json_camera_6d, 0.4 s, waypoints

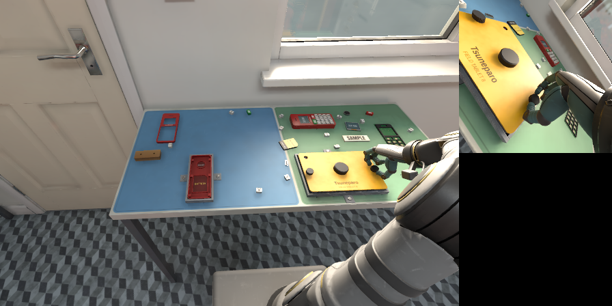R 408 48 636, 0 68 74, -31 -70 64, 12, tips 15 22 91, 15 57 92, 5 37 62. Base. Head -3 48. Camera 1327, 0 -67 -74
{"arm": {"position": [0.408, 0.048, 0.636], "rotation": [-0.950, 0.230, -0.211, -0.312, -0.700, 0.642], "gripper": 0.012, "thumb": [0.015, 0.022, 0.091], "index": [0.015, 0.057, 0.092], "middle": [0.005, 0.037, 0.062]}, "base": [0.000, 0.000, 0.000], "head": [-0.053, 0.839]}

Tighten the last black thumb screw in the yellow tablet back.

{"arm": {"position": [0.406, 0.048, 0.636], "rotation": [-0.205, 0.726, -0.657, -0.979, -0.152, 0.137], "gripper": 0.012, "thumb": [0.014, 0.022, 0.091], "index": [0.015, 0.057, 0.092], "middle": [0.005, 0.037, 0.062]}, "base": [0.000, 0.000, 0.000], "head": [-0.056, 0.839]}
